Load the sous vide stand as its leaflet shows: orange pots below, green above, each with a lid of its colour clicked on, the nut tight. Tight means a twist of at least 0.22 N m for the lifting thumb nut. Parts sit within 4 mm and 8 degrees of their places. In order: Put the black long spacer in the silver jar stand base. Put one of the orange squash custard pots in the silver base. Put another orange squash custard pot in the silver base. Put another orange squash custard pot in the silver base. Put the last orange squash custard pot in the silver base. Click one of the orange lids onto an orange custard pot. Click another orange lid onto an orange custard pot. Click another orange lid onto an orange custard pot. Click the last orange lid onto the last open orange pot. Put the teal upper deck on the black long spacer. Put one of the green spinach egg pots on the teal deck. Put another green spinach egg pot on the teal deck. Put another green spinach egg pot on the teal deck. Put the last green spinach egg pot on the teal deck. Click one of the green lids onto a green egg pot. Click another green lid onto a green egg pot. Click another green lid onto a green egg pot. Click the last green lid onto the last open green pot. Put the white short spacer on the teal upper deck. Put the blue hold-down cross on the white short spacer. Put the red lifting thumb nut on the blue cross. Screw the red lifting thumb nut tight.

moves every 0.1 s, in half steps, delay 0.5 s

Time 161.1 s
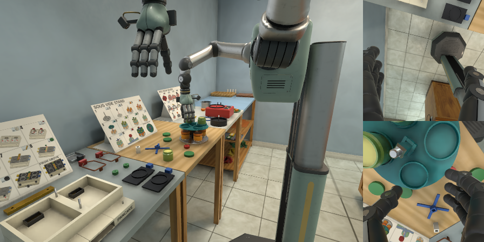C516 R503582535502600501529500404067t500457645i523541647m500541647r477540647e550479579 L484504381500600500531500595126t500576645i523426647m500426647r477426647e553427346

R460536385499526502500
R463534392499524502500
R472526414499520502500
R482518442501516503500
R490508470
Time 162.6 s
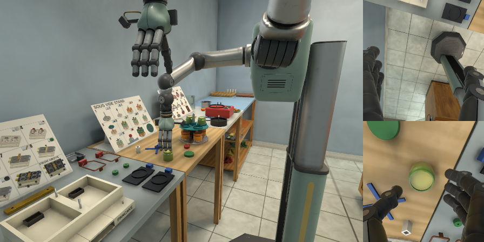C516 R482599482500600501486501401067t500457645i523541647m500541647r477540647e523497534 L485504381500600500531500595126t500576645i523426647m500426647r477426647e553426346

hold
R502506501
R500522504
R501536507
R501546507e499524488
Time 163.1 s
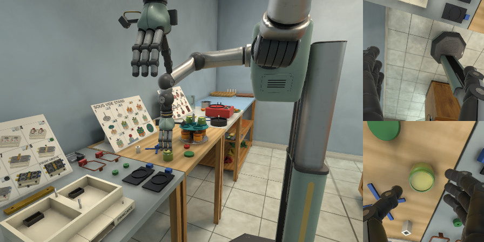C516 R482599482500600501486501401067t500457645i523541647m500541647r477540647e523497535 L485504381499600500531500595126t500576645i523426647m500426647r477426647e553426346

R502544505e501522489
R502530501e504518493
R502516501e501512494
Re500504496
hold
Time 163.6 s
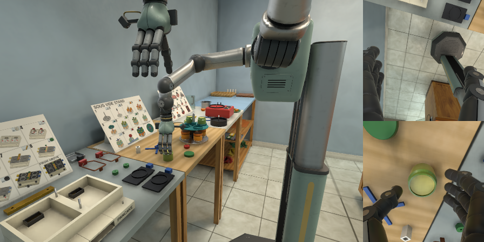C516 R481607483500600501486501401067t500457645i523541647m500541647r477540647e523501533 L485504381500600500531500595126t500576645i523426647m500426647r477426647e553427346

hold
hold
hold
hold
hold
